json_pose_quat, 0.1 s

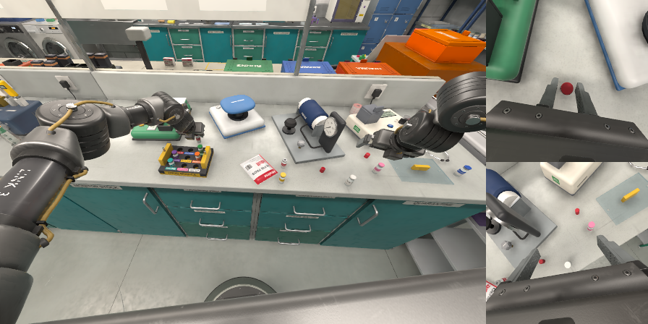R 487 -501 177, 52 -30 -80, -50 -87 0, 110. L 783 150 45, 56 -9 -82, -16 -99 0, 34. Base. Camera 128 -8 581, 65 -6 -76, -10 -100 0
{"right": {"position": [0.487, -0.501, 0.177], "rotation": [0.080, 0.916, -0.245, 0.306], "gripper": 0.110}, "left": {"position": [0.783, 0.150, 0.045], "rotation": [0.025, 0.951, -0.074, 0.298], "gripper": 0.034}, "base": [0.000, 0.000, 0.000]}

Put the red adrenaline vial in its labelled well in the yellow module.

{"left": {"position": [0.784, 0.150, 0.045], "gripper": 0.015}}
